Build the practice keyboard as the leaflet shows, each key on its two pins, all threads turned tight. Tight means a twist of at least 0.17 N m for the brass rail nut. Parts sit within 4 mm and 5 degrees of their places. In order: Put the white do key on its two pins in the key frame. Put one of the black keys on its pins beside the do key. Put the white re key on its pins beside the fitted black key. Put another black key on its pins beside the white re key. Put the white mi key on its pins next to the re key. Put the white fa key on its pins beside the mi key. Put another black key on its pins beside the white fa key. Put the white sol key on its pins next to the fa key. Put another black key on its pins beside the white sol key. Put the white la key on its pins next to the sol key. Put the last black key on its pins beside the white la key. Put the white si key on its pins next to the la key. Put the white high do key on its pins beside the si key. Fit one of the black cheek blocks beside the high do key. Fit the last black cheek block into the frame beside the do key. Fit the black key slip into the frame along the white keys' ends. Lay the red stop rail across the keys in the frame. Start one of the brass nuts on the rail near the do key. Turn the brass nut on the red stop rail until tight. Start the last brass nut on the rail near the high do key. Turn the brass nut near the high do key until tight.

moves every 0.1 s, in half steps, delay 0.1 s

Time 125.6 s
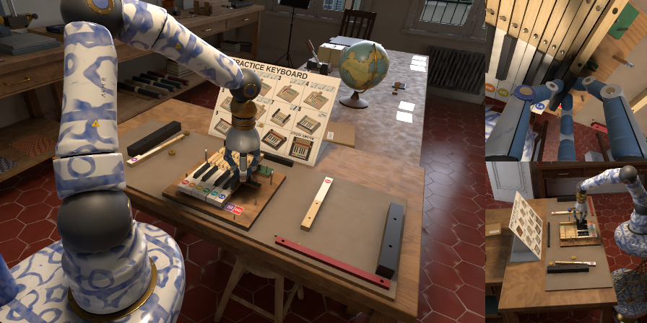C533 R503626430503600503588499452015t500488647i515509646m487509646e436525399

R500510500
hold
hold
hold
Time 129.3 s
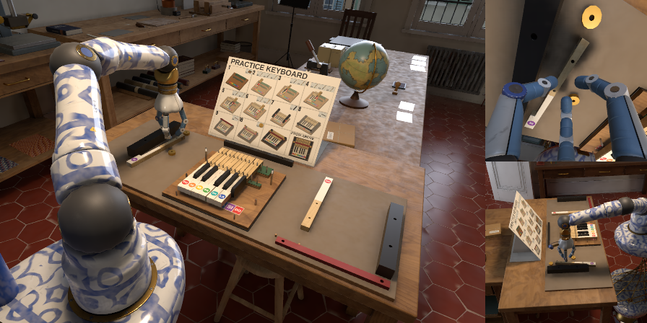C533 R443632493500600500582500443029t500478647i520511646m481512646e413554419

R500534500
R500532500
R500522500
R500510500
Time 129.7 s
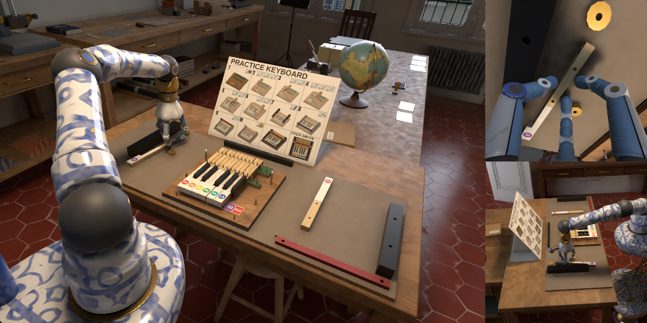C533 R442639493500600500583500444029t500478647i520511646m481512646e412558420

hold
hold
hold
Rt500511500i495498500m504497500
R500500500
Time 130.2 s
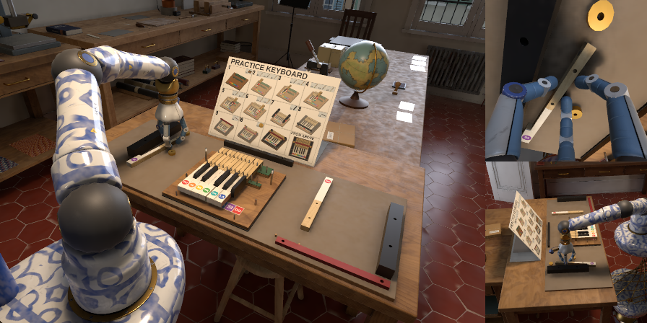C533 R442639493500600500583500444029t500478647i520511646m481512646e412558420

Rt500510500i496498500
Rt500512499i497497500m503498500
Rt500513498i496495500m504496500
Rt500515496i495493499m505494500
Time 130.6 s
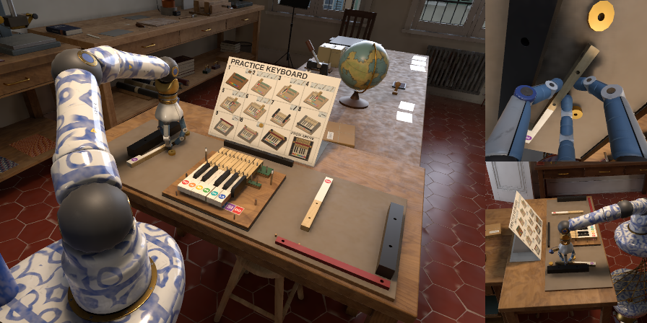C533 R442639493500600500583500444019t500487649i516511647m484511647e412558420

Rt500517492i495490498m506492498
Rt500518488i494488495m507489496
Rt500515490i495486494m507487494
hold
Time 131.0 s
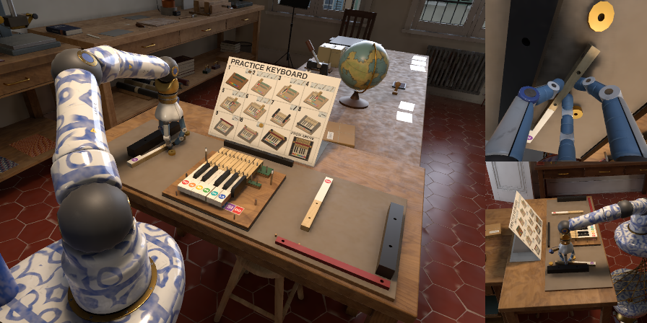C533 R442639493500600500583500444016t500488648i515511648m485511648e412558420

hold
hold
R500484500
R500462500
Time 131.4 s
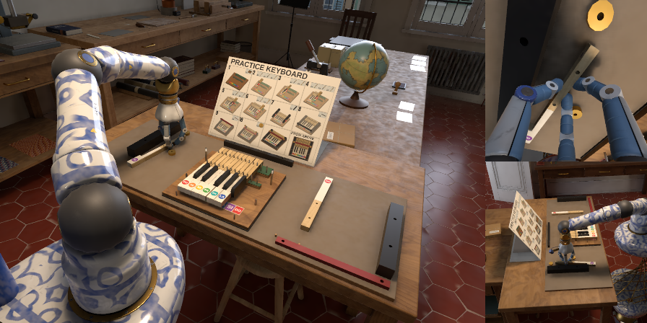C533 R442639493500600500582500443016t500487648i515510647m486510647e412558420

R500434500
R503414497
R524416485
R547434468500498500500e513462479
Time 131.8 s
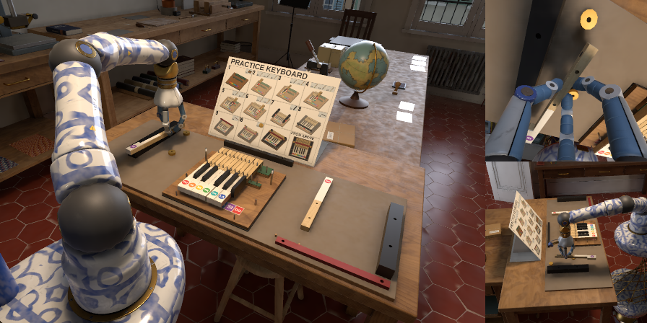C533 R443624493500600500583500444016t500487648i515509647m486510647e413553418

R577462449500496500500e514462477
R596486435500496500500e521460479
R608498427499496501500e530462482
R608502427497494500500e535468487
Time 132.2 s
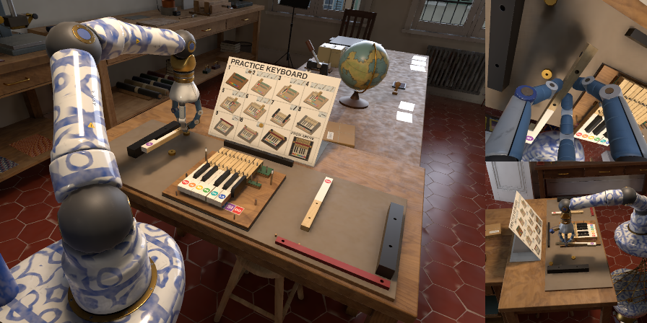C533 R460618481500600501584501446016t500487648i515509647m486510647e417544413

R611500427499494499500e540472489
R609498428499496499500e542476492
R608498427499496499500e548480495
R608500427499494499500e552484496
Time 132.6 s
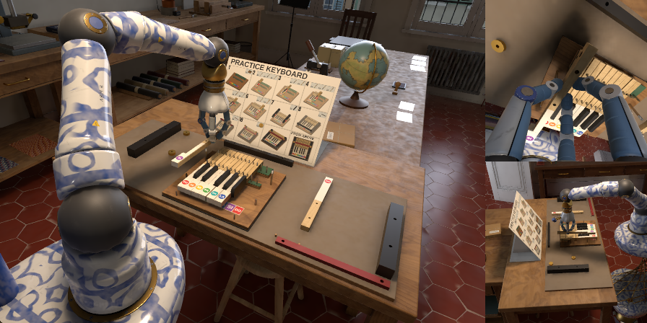C533 R484618465499600500586501449016t500487648i515509647m486510647e426537410

R608500427e557488497
R608500430500496500500e559492500
R595508437500496500500
R578518448499496499500
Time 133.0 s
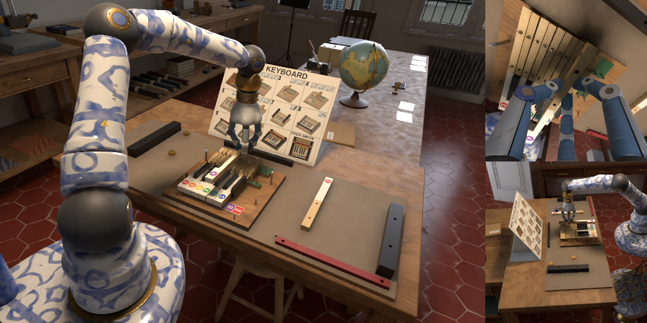C533 R507618450499600500588501452016t500487648i515509647m486510647e438534410

R545526469
R518528487
R503518497
hold
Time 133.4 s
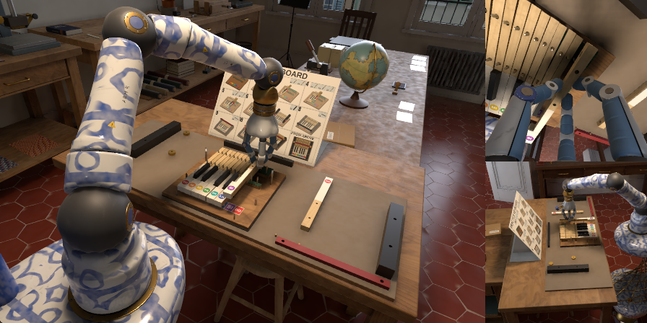C533 R515624444499600499588500453016t500487648i515509647m486510647e445535411

hold
hold
R501506501503502503500
R501512501503502506500
R501512501501502504500
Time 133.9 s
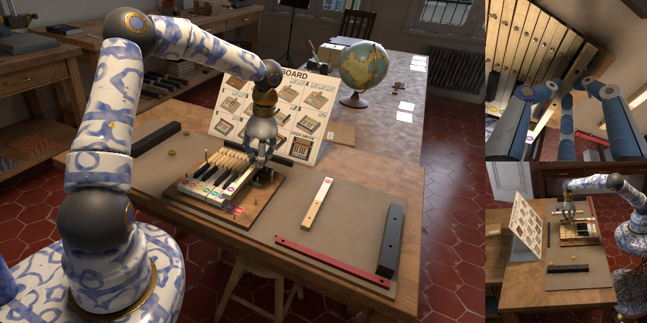C533 R515624444499600500588501452016t500487648i515509647m486510647e446536411

R500508500
R500510500
R500512500
R500514500
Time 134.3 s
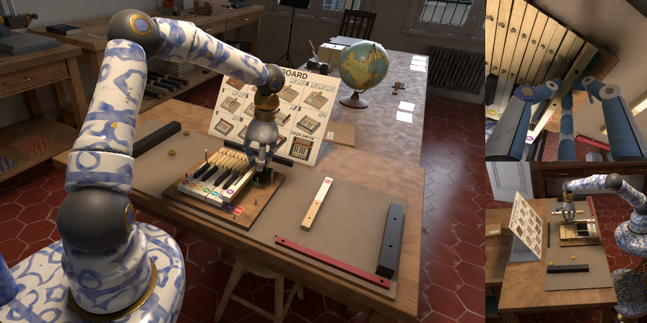C533 R515627444497600501588503452016t500487648i515509647m486510647e447537412

R499514499
R501510499
hold
R500500500
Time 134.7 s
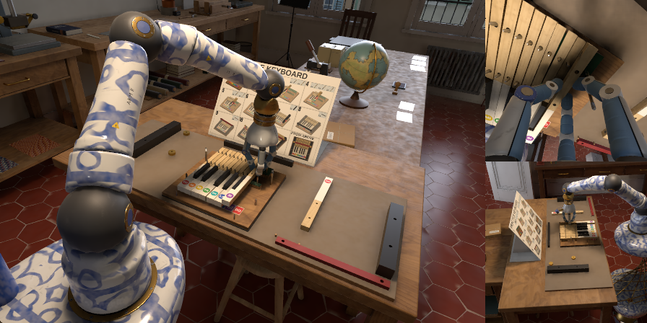C533 R515630444497600501588503452016t500487648i515509647m486510647e448538413

hold
hold
R500502500t500503499i500499500m499499500
Rt500501500i499500500
Rt500499500i501500500m499500500
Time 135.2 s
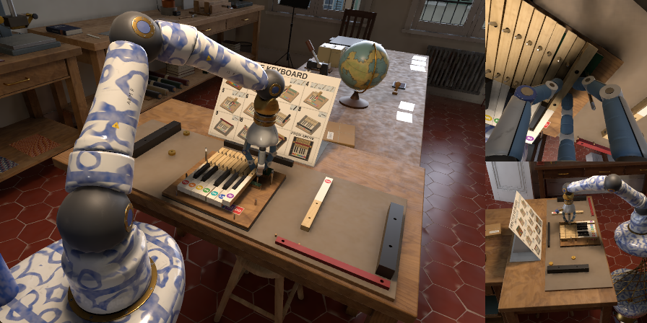C533 R515630444497600501588503452017t500487648i516510647m486511647e448538413

Rt500499500
R500500500t500498500i502499500m498500500
R500496500t500497500i503500500
R500482500t500493499i506502499m494502499
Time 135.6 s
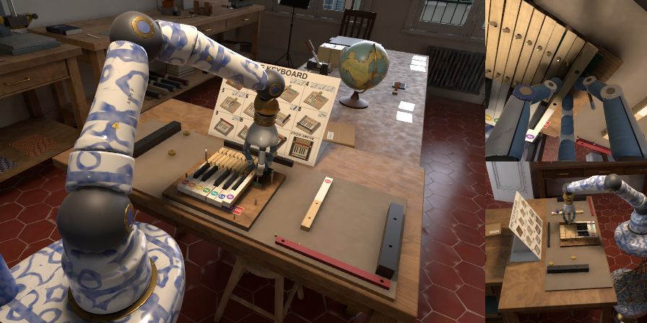C533 R515630444497600501588503452020t500484648i517511647m485512648e448537413

R501466499500496500500t500487498i509505499m491504499
R507452493500480500500t500487498i510505499m490504499
R516446487500460500500t500492499i506503500m494502500e510480479
R527462476500430500500i501501500e524480476
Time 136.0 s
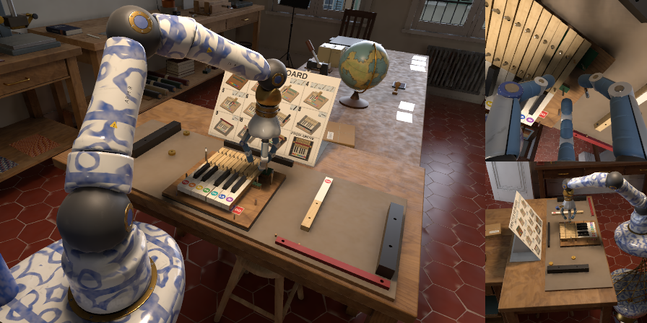C533 R516622443497600501592503461041t500472646i525515646m476515646e448535410

R537486466500404500500e537482475
R543500461501392499500i499499500e543482472
R544500462501388499500e543484472
R541498462501388499500e541486471
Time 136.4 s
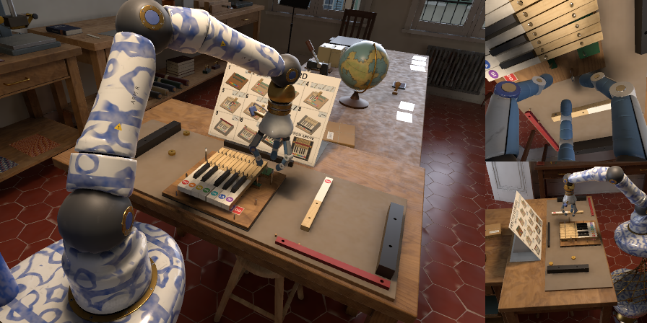C533 R524619436498600499595502530043t500470646i525515646m475515647e454530405

R543500463501390499500e538486470
R541500462501390499500e540488469
R541498462501390499500e540490469
R543498461501388499500e537492469
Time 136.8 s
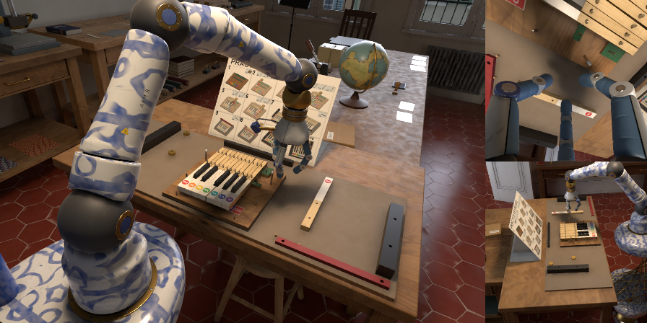C533 R533619428499600499542501591043t500470646i526514646m475515647e463528398

R543498463501390499500
R543498463500388500500
R543498461501388501500
R541502462503390500500
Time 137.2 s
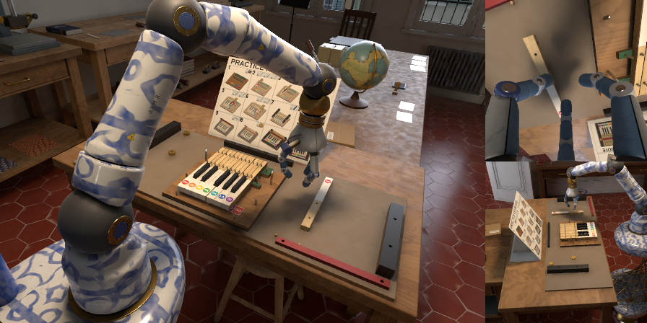C533 R542618420500600499462501592043t500470646i526514646m475515647e471526391

R538506465503396500500
R528528475500426500500
R517552486500458500500
R506556494501482499500e515516513
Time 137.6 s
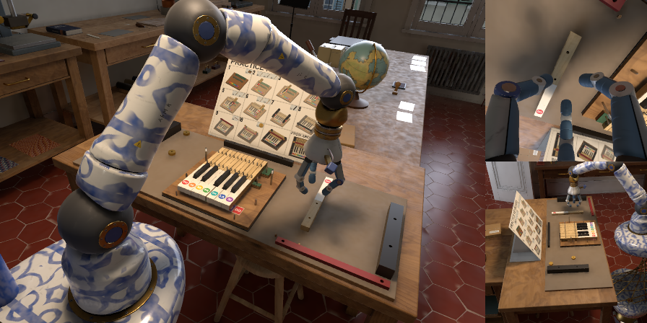C533 R549623413499600500414499551043t500470646i526514646m475515647e480527386

R500544497
R500522500
R500508500
hold
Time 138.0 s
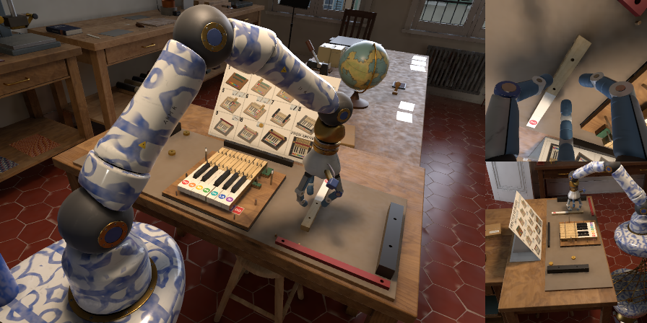C533 R550631413500600500412500547043t500470646i526514646m475515647e482530388

hold
R500508500
R499520499
R499530499
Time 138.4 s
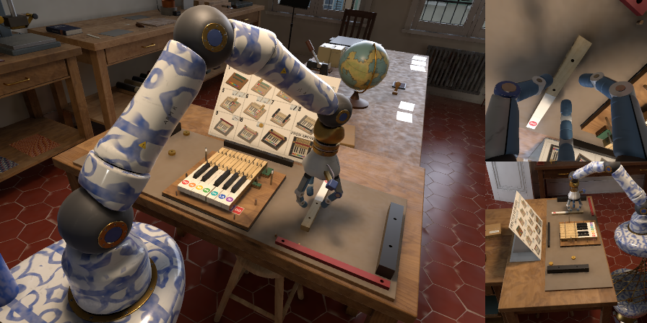C533 R550632413500600500412500547043t500470646i526514646m475515647e483530388

R501534499499500499500
R500530500
R500524500
R499512499
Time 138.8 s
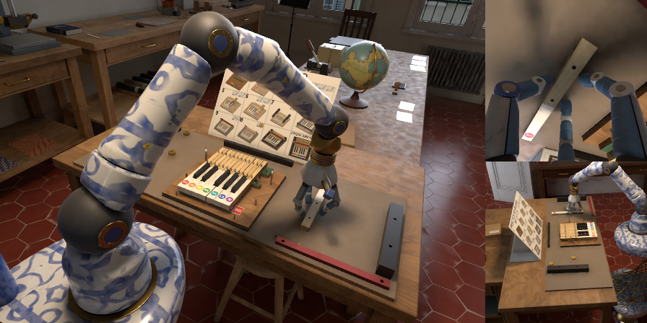C533 R550639412500600500412500547043t500470646i526514646m475515647e484532390

hold
R500500500
hold
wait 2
Rt500512500i496498500m504497500
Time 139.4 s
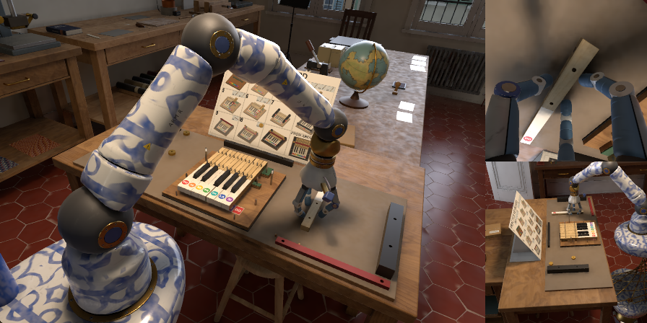C533 R550640412500600500412500547043t500470646i526514646m475515647e485533390

hold
Rt500510500
Rt500510499i497498500m503499500
Rt500513497i496497500m504497499
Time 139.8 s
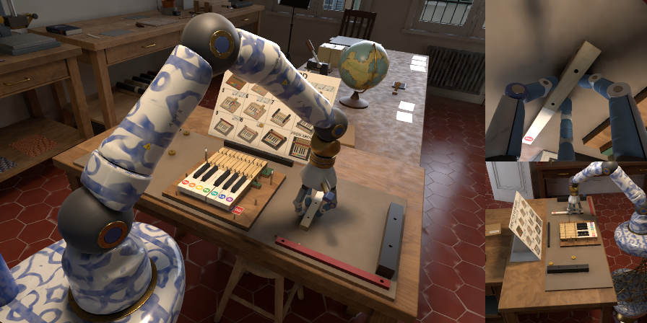C533 R550640412500600500412501547034t500479648i523514647m477514647e485533390

Rt500516496i495495500m505496499
Rt500516494i494492499m505493498
Rt500516493i494489497m505490497
Rt500515490i494486495m505486495
hold
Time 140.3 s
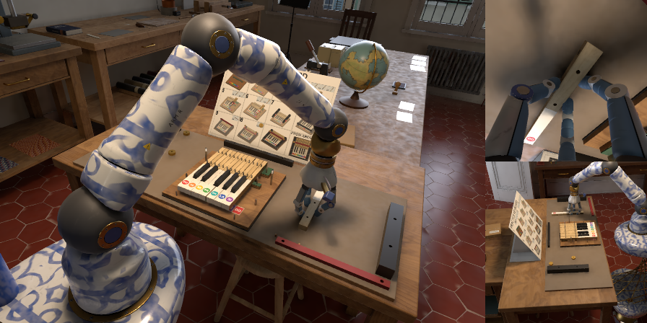C533 R550640412500600500412501547031t500483648i521516648m478516647e485533390

hold
hold
R500482500
R500462500
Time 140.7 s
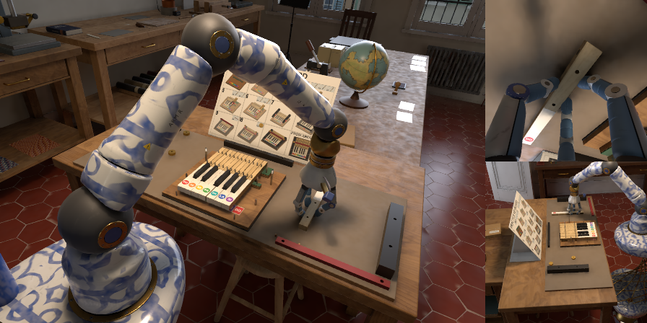C533 R550640412500600500412500547030t500481647i521514647m478513647e485533390

R500432500
R500414500500504500500
R494418506500518500500
R487434513499538501500
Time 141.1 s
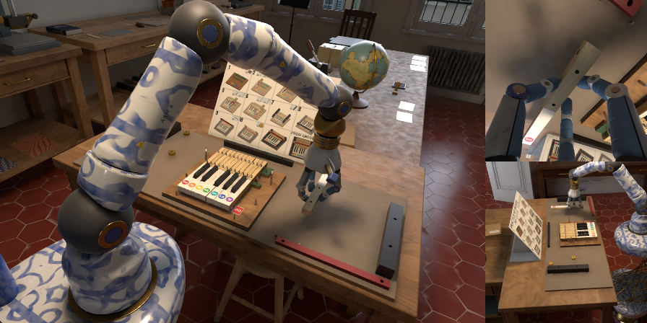C533 R550625412501600500413501549030t500481647i521514647m478513647e481528386

R479462521499564501500
R470488527500582503500e472498525
R467500530501590501500
R469500531500590500500
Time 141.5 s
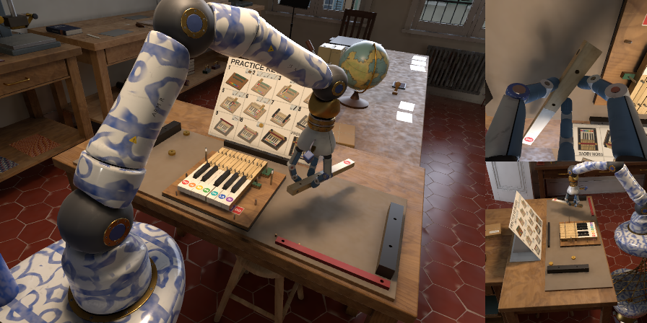C533 R545618417500600500447500585030t500481647i521514647m478513647e475526388

R470500530499590501500
R469500528499590501500
R469500528499590501500
R469500528500590500500e469508528
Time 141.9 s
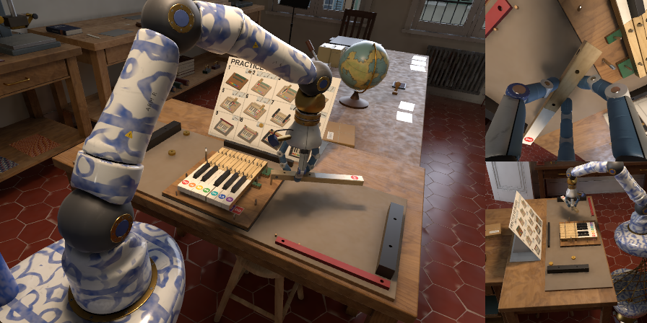C533 R538618424500600500512500599030t500481647i521514647m478513647e469526393

R470500530500592500500
R470500530500592500500
R469500528500592500500
R469500528499590501500
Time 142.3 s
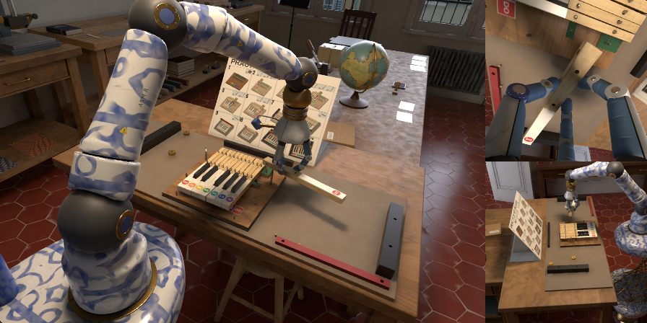C533 R532618430500600500572500570030t500481647i521514647m478513647e462528398

R469500528499590501500e466516531
R470500530500592500500
R469500531499592499500
R470502527497590500500
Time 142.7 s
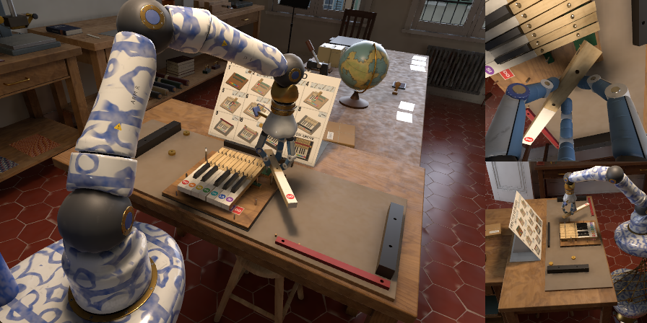C533 R525618436500600500600500509030t500481647i521514647m478513647e455530404

R473510524499580501500
R479518521500566500500
R487526513500540500500
R494528506500516500500e493516516
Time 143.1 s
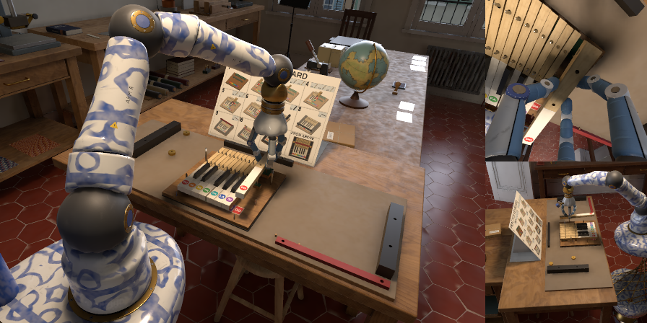C533 R520621441500600499590500456030t500481647i521514647m478513647e449534409

R500518500
hold
hold
hold
R500506500501500499500
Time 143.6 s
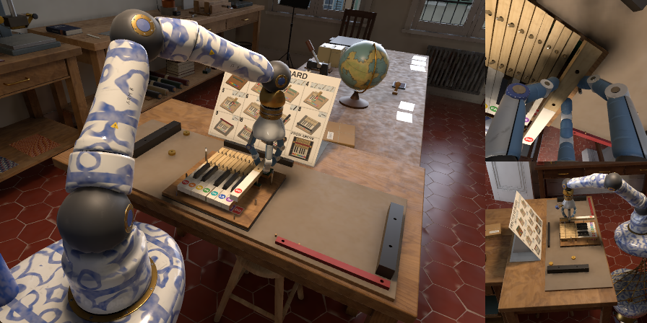C533 R519624442499600499589500454030t500481647i521514647m478513647e448536412

R497512500501498496500
R497512500
R500510500
R503510500
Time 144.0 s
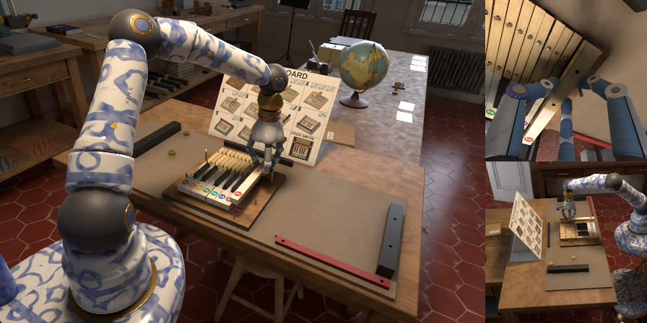C533 R519626442501600500589499454030t500481647i521514647m478513647e448536412

R500512500
R499514499
R500514500
R500508500
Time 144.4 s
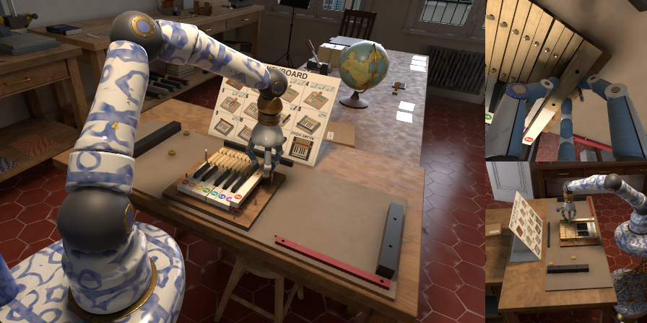C533 R519629442501600500589499454030t500481647i521514647m478513647e448537413

hold
hold
R500502500t500501500i500499500m500499500
Rt500501500i499500500m501500500
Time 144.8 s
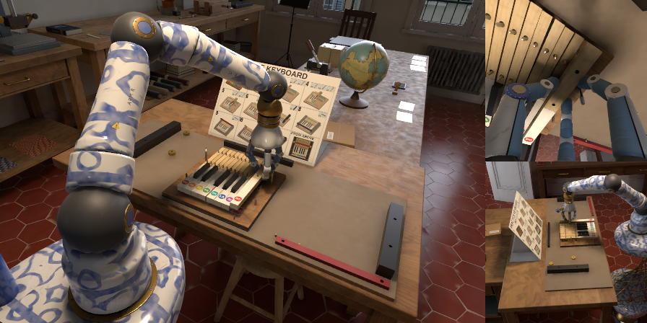C533 R519630442501600500589499454030t500481647i521514647m478513647e448538413

Rt500499500i501500500m499500500
Rt500498500i502500500m498500500
R500500500t500497500
R500496500t500497500i503500500m497500500
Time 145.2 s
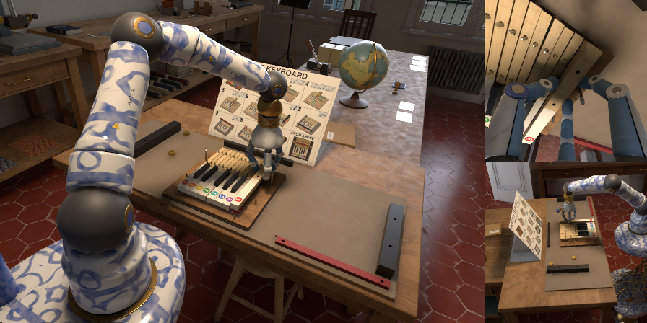C533 R519630442501600500589499454034t500480647i522516648m477516647e448538413

R500484500t500488500i508502499m492503499
R503468497t500485500i510504499m489505500
R517452489t500488500i507503499m492504500
R535444476i504501500m497501500
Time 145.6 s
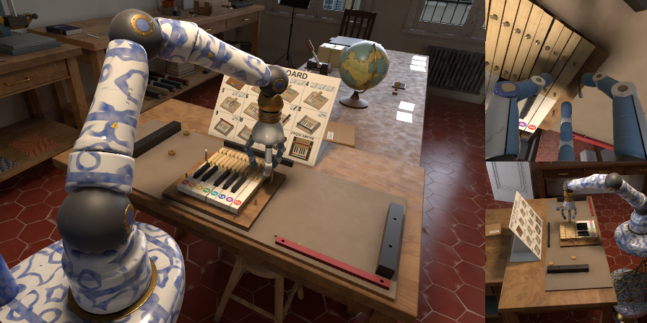C533 R520625441501600500589499454053t500466647i529518647m469518647e448536412

R565462455i501500500m501499500e541496490
R592486437e564508496
R608500427e581516496
R606500426e586520491
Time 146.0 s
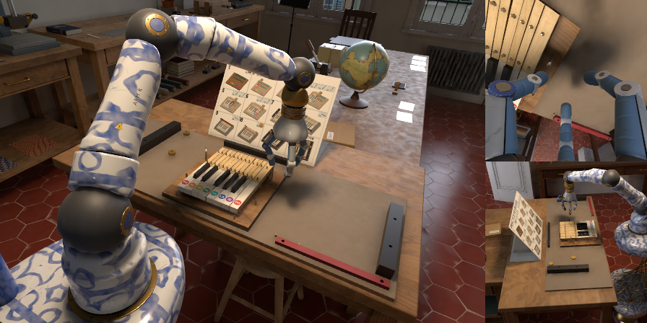C533 R535619431501600500589499454057t500463647i531518647m468518647e457535409

R604500426e586522485
R605500427500502500500e588528481
R606500426e592534476
R606500426501500499500e592538468
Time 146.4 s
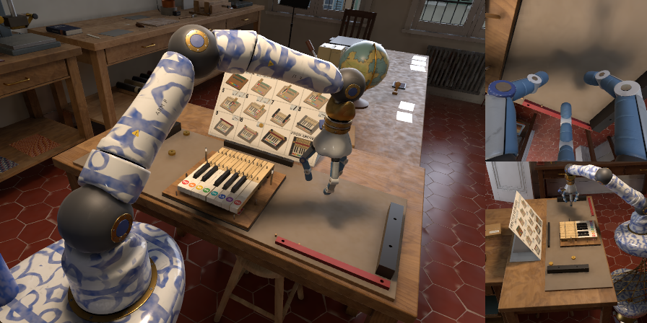C533 R558619415500600499589500454057t500463647i531518647m469518647e476541406

R605500427e594540458
R605500427501500499500e598548448
R606500426e599558435
R604504428e601568423
